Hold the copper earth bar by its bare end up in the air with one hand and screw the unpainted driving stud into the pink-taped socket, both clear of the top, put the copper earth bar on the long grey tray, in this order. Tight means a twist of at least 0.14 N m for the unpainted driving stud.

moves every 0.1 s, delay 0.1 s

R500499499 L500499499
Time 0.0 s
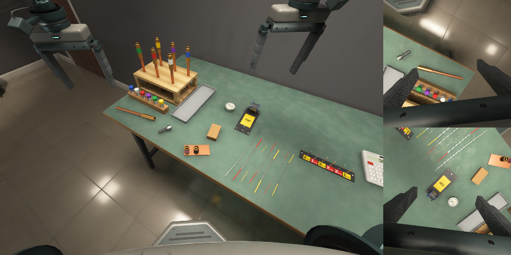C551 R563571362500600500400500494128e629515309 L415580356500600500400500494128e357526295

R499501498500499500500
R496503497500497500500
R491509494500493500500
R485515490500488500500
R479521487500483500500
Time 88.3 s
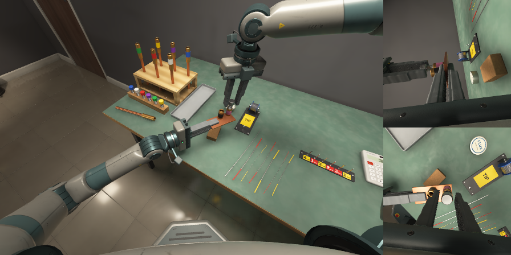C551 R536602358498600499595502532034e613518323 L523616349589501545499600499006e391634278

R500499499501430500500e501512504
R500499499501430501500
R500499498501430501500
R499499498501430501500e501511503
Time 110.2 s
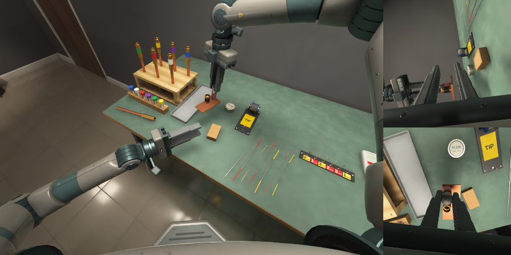C551 R521604386500600498554499416023e587519335 L506616340589500545500600500032e373627267

R471511554502486500500
R475516548501487500500
R479522540501489500500
R484527531501492500500
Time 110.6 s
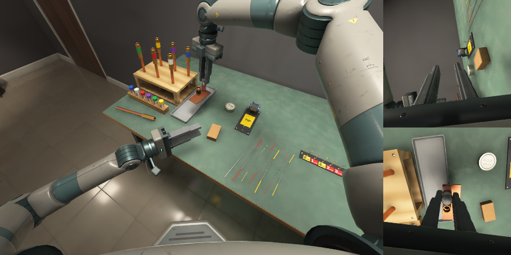C551 R511609405500600499567499426023e567529342 L506616340589500545500600500032e373627267

R489530521501494500500
R494526513
R497520507501498500500
R499511503
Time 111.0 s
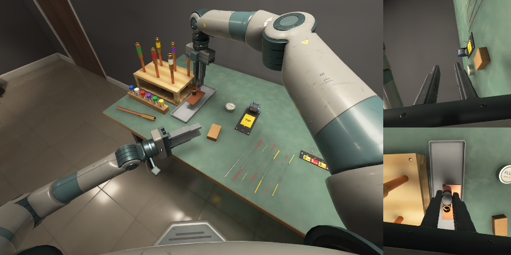C551 R507619414500600499573500432023e553540343 L506616339589500545500600500032e373627267

hold
R501499499
hold
hold
hold
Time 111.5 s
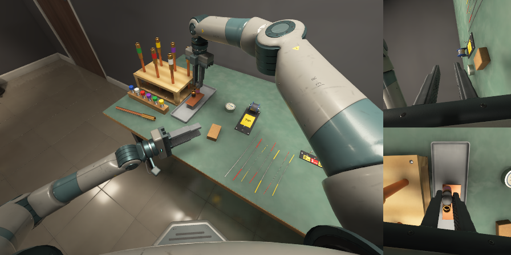C551 R506622416500600500574500432023e551543344 L506616339589500545500600500032e373627267

hold
hold
R502496497
R502495497
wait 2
R501497498
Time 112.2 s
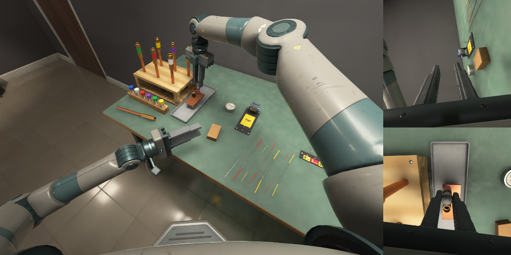C551 R506622416500600500574500432023e552543344 L506616340589500545500600500032e373627267

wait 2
R501500498
R500504498499499501500
R499510499499498501500
R498514499
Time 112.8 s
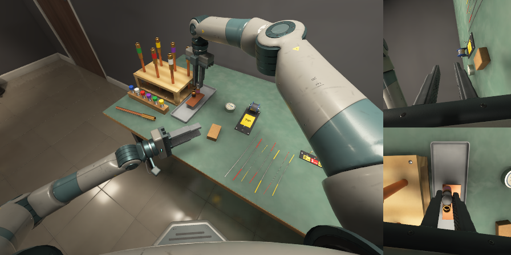C551 R506623416500600500574500433023e552543344 L506616340589500545500600500032e373627267

R498515499499498500500 L500499499
R499513499500498500500
R500509498
R501505498
